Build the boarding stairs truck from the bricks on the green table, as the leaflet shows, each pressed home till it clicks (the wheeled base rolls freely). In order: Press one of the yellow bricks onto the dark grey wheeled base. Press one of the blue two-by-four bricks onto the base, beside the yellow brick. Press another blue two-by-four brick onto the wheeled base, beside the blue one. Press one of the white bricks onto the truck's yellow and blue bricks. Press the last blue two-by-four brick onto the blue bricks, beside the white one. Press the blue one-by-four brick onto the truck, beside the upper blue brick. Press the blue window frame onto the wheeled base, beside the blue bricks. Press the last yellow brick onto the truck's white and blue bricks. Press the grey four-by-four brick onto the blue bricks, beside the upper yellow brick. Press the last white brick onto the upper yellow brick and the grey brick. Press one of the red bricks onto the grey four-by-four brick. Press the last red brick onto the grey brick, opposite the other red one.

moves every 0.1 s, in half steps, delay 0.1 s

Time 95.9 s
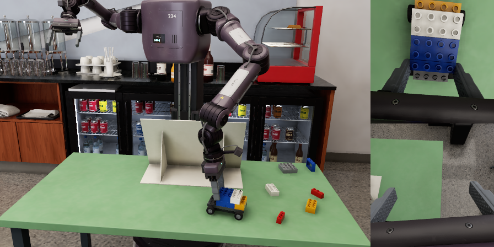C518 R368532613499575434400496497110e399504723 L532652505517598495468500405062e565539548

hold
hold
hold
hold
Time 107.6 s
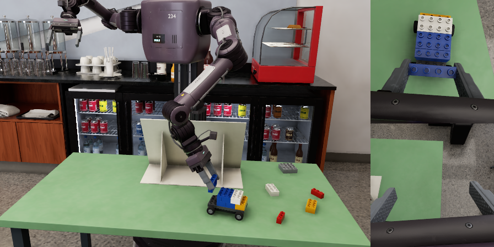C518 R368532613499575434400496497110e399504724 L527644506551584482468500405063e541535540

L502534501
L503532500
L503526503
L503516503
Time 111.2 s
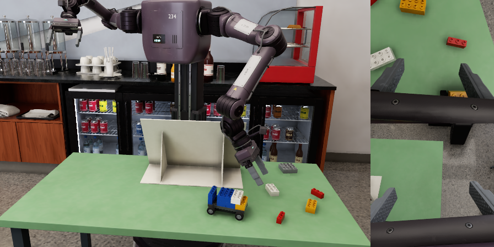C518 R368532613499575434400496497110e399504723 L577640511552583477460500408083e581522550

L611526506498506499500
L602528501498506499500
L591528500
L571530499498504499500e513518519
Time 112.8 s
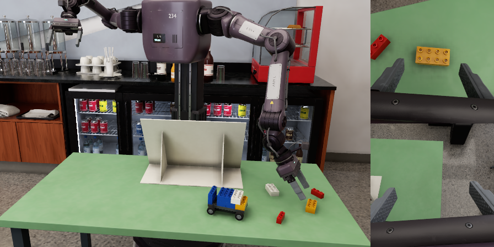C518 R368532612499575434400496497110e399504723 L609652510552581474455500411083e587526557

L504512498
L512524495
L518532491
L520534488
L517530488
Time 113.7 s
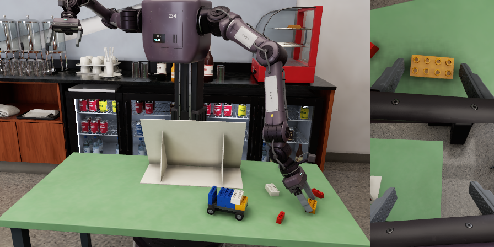C518 R368532612499575434400496497110e399504723 L615663507552581474455500411083e580537555

L502500501
hold
L499498502500500500469
hold
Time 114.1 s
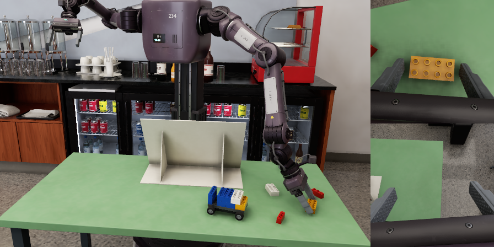C518 R368532612499575434400496497110e399504723 L615664506552581474455500410083e579537555

hold
hold
hold
hold
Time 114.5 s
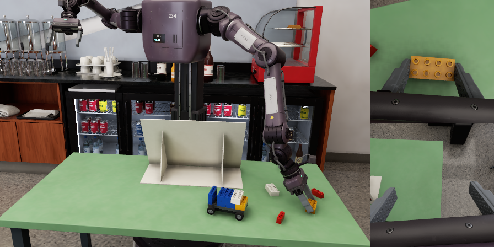C518 R368532612499575434400496497110e399504723 L615664506552581474455500410063e579537555

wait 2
L500482503
L497464503
L484448500
L464440499500498500500
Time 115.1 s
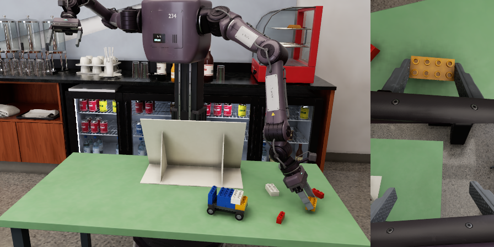C518 R368532612499575434400496497110e399504723 L615659507552581474455500410063e584531556

L439436499500496500500
L416438495500494500500e503466490
L400444493500494500500e487480481
L393450492501494498500e473494476
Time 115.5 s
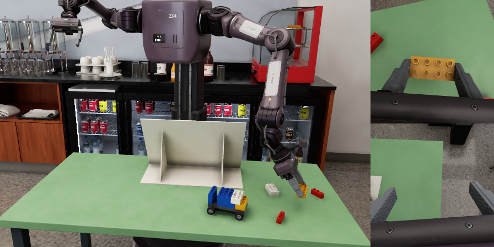C518 R368532613498575434400496498110e399504723 L600645505552582475458499409063e586523554

L389458494501494498500e463500470
L386464494500494500500
L389470494500494500500
L393478495500494500500
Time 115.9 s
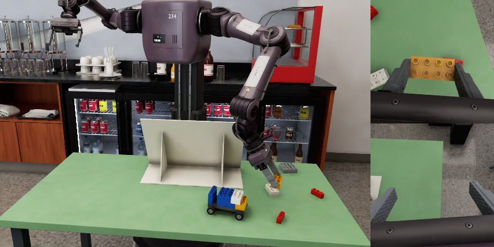C518 R368532612499575434400496497110e399504723 L575637503553582478462500408063e577524548

L400486496500494500500
L410492496500494500500
L424500497
L437508498500498500500
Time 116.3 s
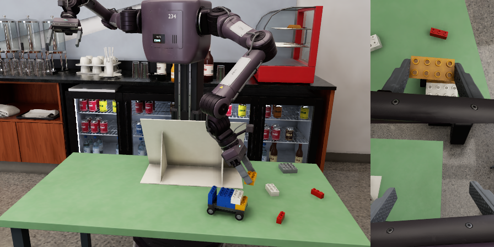C518 R368532612499575434400496498110e399504723 L554634501554582480466500406063e563528542

L452516499500498500500
L466522500500498500500
L482522500
L493518499
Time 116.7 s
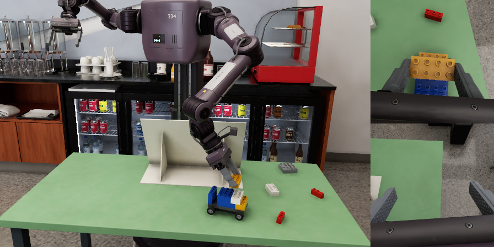C518 R368532613499575434400496497110e399504723 L544638501555582481467500406063e554533541

L500510500
hold
hold
L502512501
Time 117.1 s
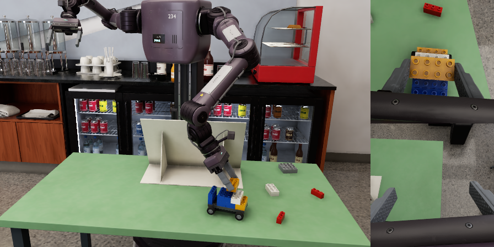C518 R368532613499575434400496497110e399504724 L543640501555582481467500406063e553534541

L502524501
L502522501
L502510501
L502504501
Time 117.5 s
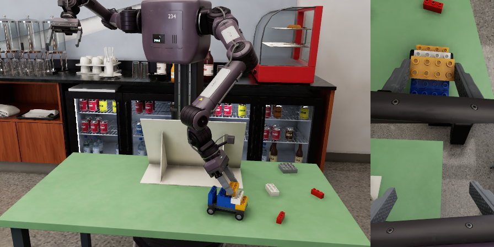C518 R368532613499575434400496498110e399504723 L543644501555582481467500406063e552536542

L502504501
L502506501
L502506501
L502506501
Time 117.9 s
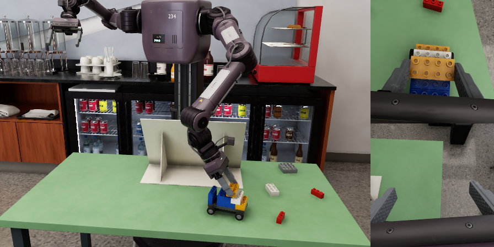C518 R368532613499575434400496497110e399504723 L543645501555581481467500406063e551537542

L502510501
L502514501
L500518503502500504500
L500524503
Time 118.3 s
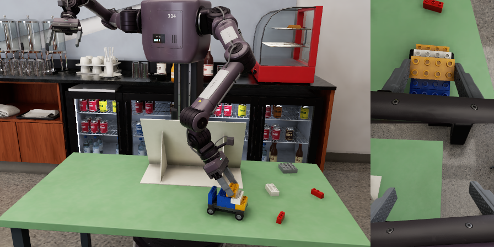C518 R367532613499575434400496498110e399504723 L543645501555581481467500406063e550537542

L502526501501500506500
L502528501
L502528501
hold
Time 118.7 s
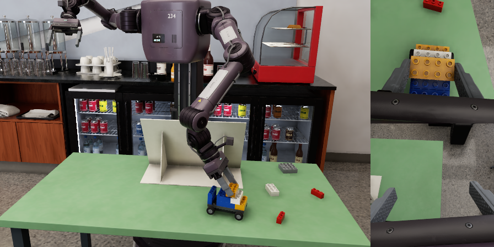C518 R368532614499575434400496497110e398504723 L543645501555581481467500406063e550537542

hold
hold
hold
hold
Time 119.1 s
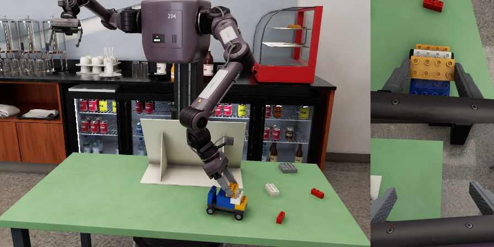C518 R368532613499575434400496497110e398504723 L543645501555581481467500406063e550537542

hold
hold
hold
hold
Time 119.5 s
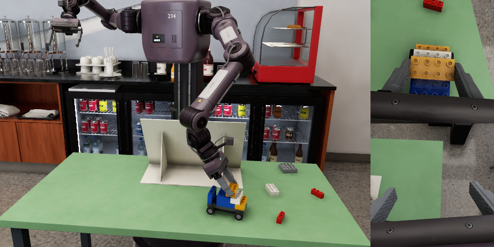C518 R368532613499575434400496497110e398504723 L543645501555581481467500406063e550537542

hold
L504514501500502503500
L506502499e504488495
L506494499500500503500e504490495
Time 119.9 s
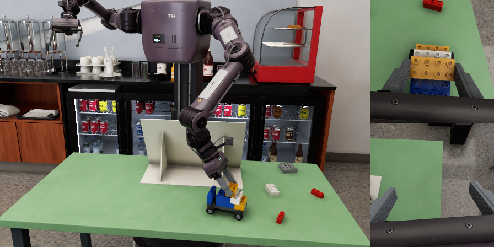C518 R368532613499575434400496498110e398504723 L543645501555581480466500406063e550536541

L504490501
L503490505
L502492504
L500496503
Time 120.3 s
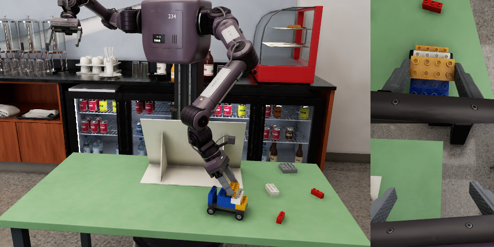C518 R368532612499575434400496498110e399504723 L544644501554582481467500406063e552535541

hold
hold
hold
hold
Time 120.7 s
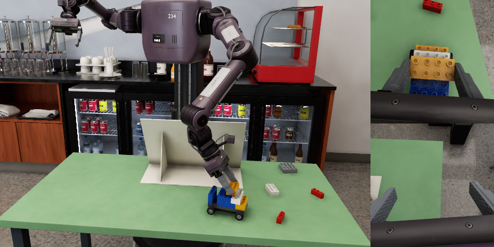C518 R368532612499575434400496498110e399504723 L543643501554582481467500406063e552535541

hold
L503500503
hold
hold
hold
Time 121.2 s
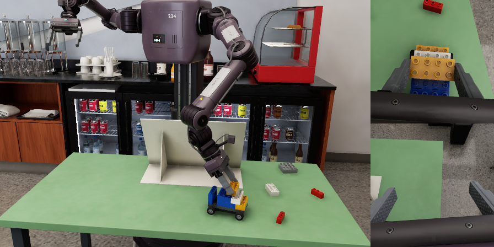C518 R368532613499575434400496497110e399504723 L544644501554582481467500406063e552535541

L502502501
L502504501500500497500
L502506501
L502506501500500500500
L502504501
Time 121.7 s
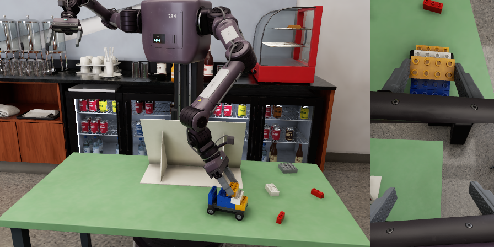C518 R368532613499575434400496497110e399504723 L544645501555581481467500406063e550536541

L503504500
L502506501
L500510503
L500516503500500503500
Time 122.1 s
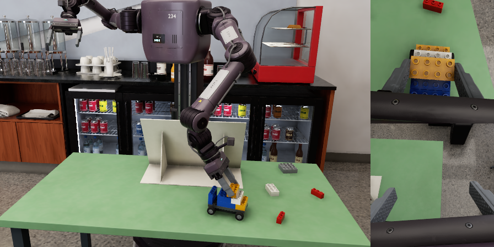C518 R368532613499575434400496497110e399504723 L544645501555581481467500406063e550537542

L500520503502500504500
L500524503
L502524501502500504500
L502524501
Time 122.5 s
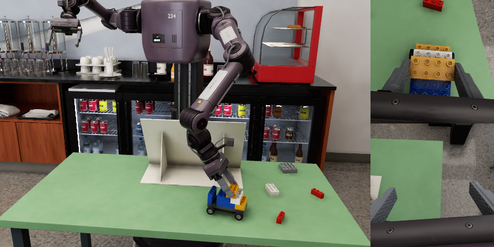C518 R367532613499575434400496498110e399504723 L543646501555581481467500406063e549537542

L502524501502500504500
hold
hold
hold
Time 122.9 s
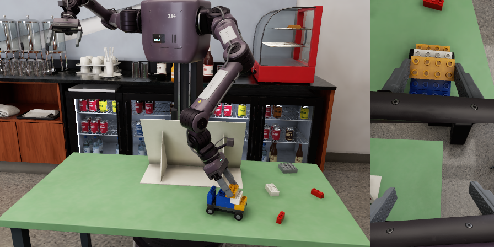C518 R368532613499575434400496497110e398504723 L543646501555581481467500406063e549537542

L504512501502500501500
L506502499500500500515
L506500499
hold
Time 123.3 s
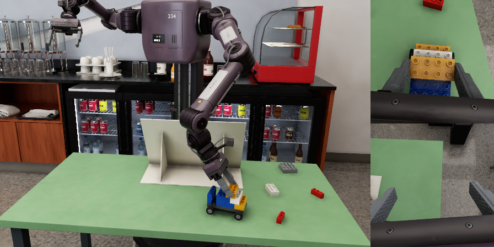C518 R368532612499575434400496497110e398504723 L544646501555581481467500406063e550537542

L502500501
hold
hold
L500496503
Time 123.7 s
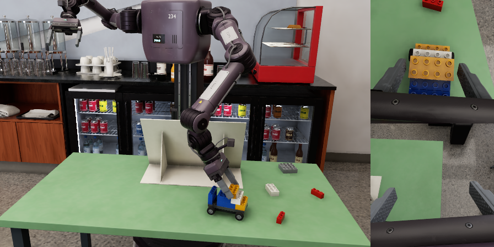C518 R368532613499575434400496498110e399504723 L544646500555581481467500406078e550537542

L502480501
L506462502500500500505
L526450506500498500500
L550446512500496500500
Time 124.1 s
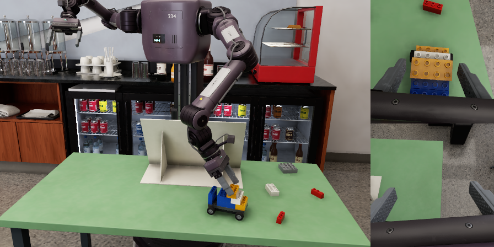C518 R368532613499575434400496497110e399504724 L544641501555581481467500406078e555533541

L581450518499492502500
L608462526500490503500
L621472535502488501500
L622478543502486501500
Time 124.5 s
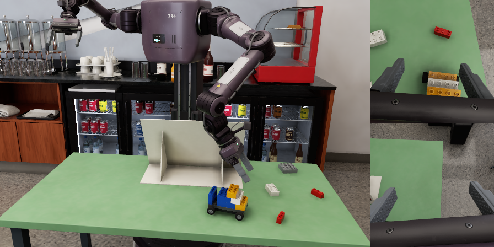C518 R368532613499575434400496497110e399504724 L563631506555582484473500404083e575524547

L616486554502486501500e580466548
L609492566502488501500e575466554
L600500580499488502500e568470559
L592508593499486502500
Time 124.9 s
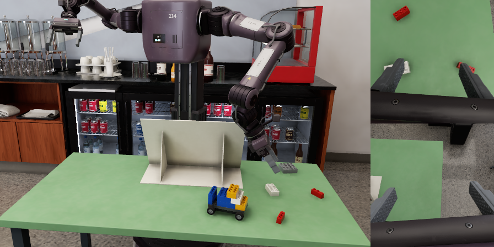C518 R368532612499575434400496497110e399504723 L588628518555583490482500402083e593517559

L576514603500486503500
L562520610502486501500
L547528619502486501500
L535532622499488502500
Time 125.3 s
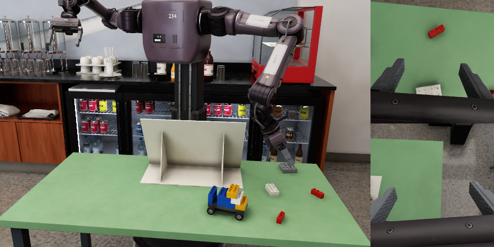C518 R368532613499575434400496497110e399504723 L604632542555583496493500400083e602512571

L525536621499488502500
L517540620500486503500
L513542614500486503500
L511542603502490501500
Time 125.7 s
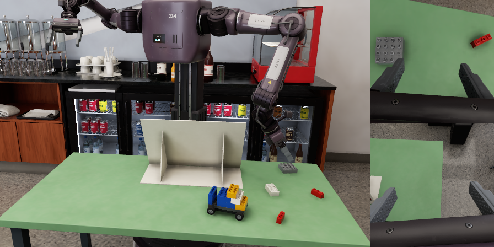C518 R368532613499575434400496497110e399504723 L608641568554584501503500400083e603513573

L510540586502492501500
L509536564499494502500
L511532540
L512526523
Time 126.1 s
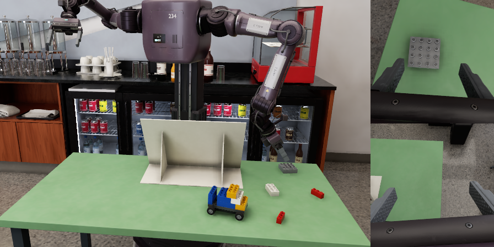C518 R368532613499575434400496497110e399504723 L610649585554584504508500400083e601519571

L507514511
hold
hold
hold
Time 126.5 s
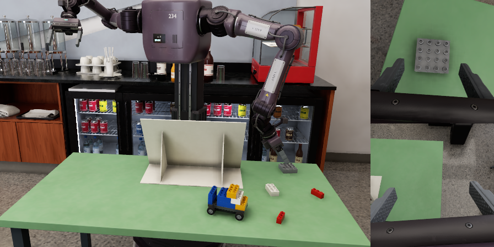C518 R368532613499575434400496497110e399504723 L611652586553584504508500400083e600520570

hold
hold
L498500499
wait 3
L509512502
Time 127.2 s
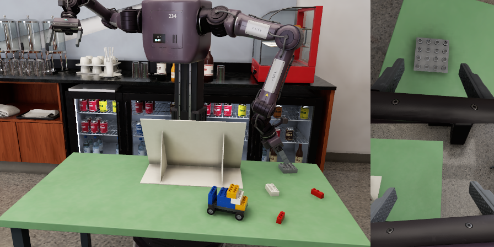C518 R368532613499575434400496497110e399504723 L611652586553584504508500400083e600520570

L516524503501498498500
L522532505
L523536503
L520532504
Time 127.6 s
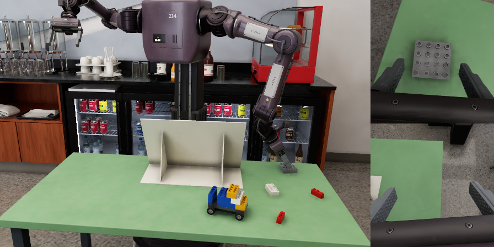C518 R368532613499575434400496497110e399504723 L615659587554584505509500400083e597526568

L516526503
L513518503
L509512502
L504506501
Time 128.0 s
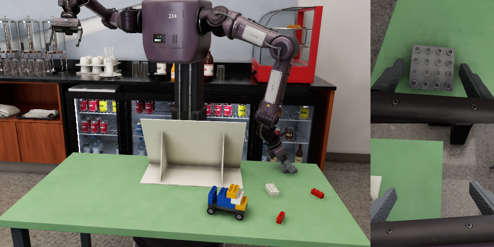C518 R368532613499575434400496497110e399504723 L618663587554584505509500400083e595529568

hold
hold
L502500501502500501469
hold
hold
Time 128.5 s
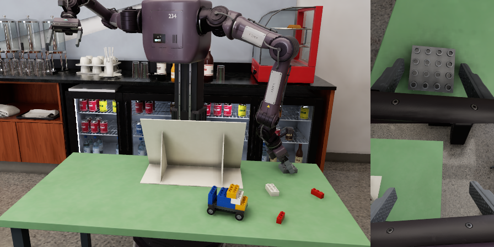C518 R368532613499575434400496497110e399504723 L619664587553584506509501400083e595530568

L499498502
hold
hold
hold
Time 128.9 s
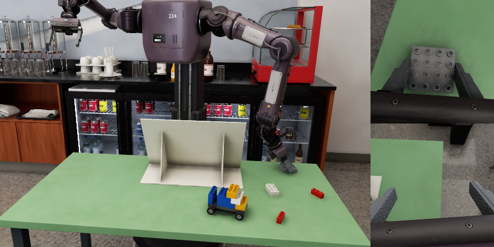C518 R368532613499575434400496497110e399504723 L618664587553584506509501400063e595530568

hold
L500482500
L500464497
L495452478
L491446454500504500500
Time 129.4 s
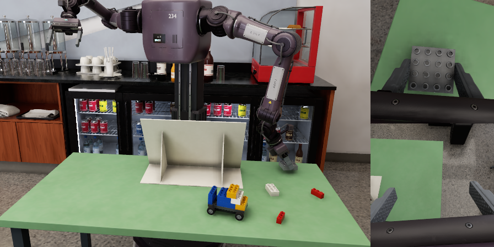C518 R368532613499575434400496497110e399504723 L618657585553584506509501400063e599523569

L488442426500508500500
L482442405500510500500
L477446396500510500500
L471450391500510500500
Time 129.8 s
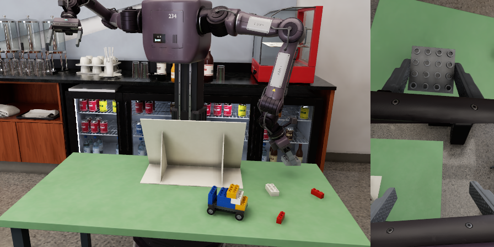C518 R368532613499575434400496497110e399504723 L615646568553585503503501400063e602515572

L465454388498512499500
L460458392498512499500
L449462396500512500500
L438466400500512500500
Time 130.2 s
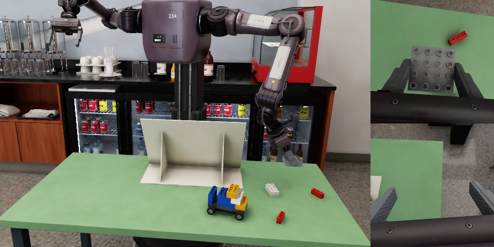C518 R368532612499575434400496497110e399504723 L605635541553585497493501400063e601514570

L428470405498512499500
L417474411498512499500
L409478422498510499500e446524443
L398484432500510500500e439526442
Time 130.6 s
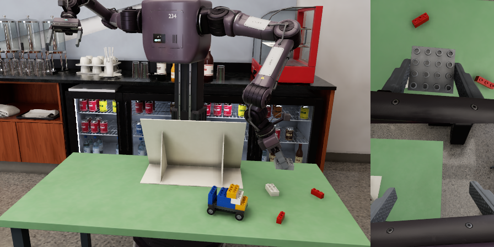C518 R368532612499575434400496497110e399504723 L588630521553584493485501401063e592519560

L390490441500512500500e434530445
L388498454500512500500e428530449
L386502463498512499500
L385506473498510499500e413524455
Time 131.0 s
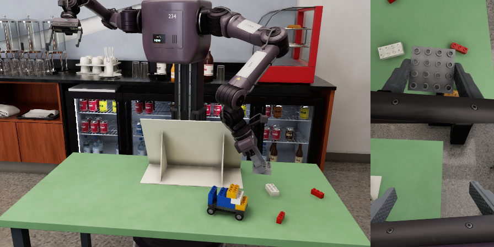C518 R368532612499575434400496498110e399504723 L563629509552584488476501403063e577525548

L393512482499510502500e409508456
L405514487499510502500e408498461
L421516492500508500500e418498471
L433518494500506500500e429510483
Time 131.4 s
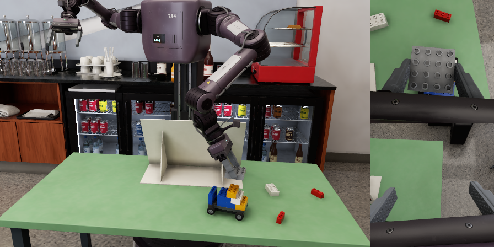C518 R368532613499575434400496498110e399504723 L544632506551584484470500405063e562526541

L449522497e444518493
L462524500500502500500
L477522499
L489518501
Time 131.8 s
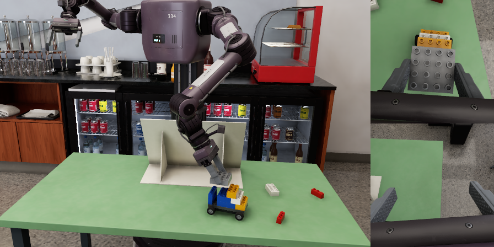C518 R368532613499575434400496497110e399504724 L532637505551584483468501405063e548530539

L497510500
hold
hold
hold
hold
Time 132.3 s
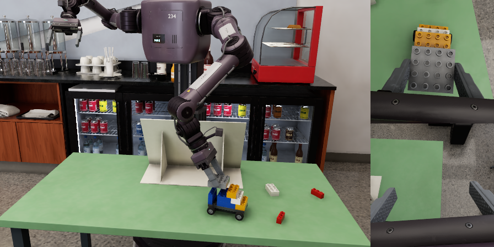C518 R368532613499575434400496498110e399504724 L532638504551584483468500405063e547531539

hold
L505498504
hold
L504498501
hold
